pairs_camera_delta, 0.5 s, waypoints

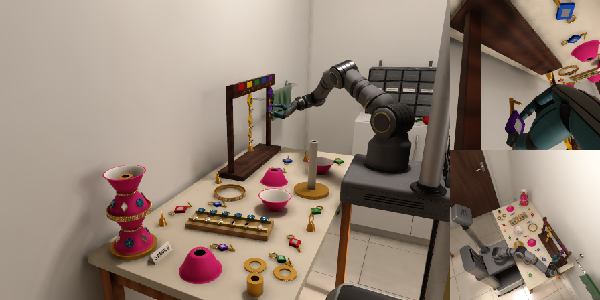R 217 -190 1587, -94 -24 24, -33 83 -46, 14, tips 12 20 105, 13 56 105, 6 37 56. Base. Camera 537, -3 -95 -31

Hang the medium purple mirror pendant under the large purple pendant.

position x=+1 y=+1 z=+0 grip=+2 thumb thumb_x=+0 thumb_y=-1 thumb_z=+0 index index_x=+0 index_y=+2 index_z=+0 middle middle_x=+0 middle_y=+0 middle_z=+0 | base forward=+0 left=+0 turn_left=+0.0
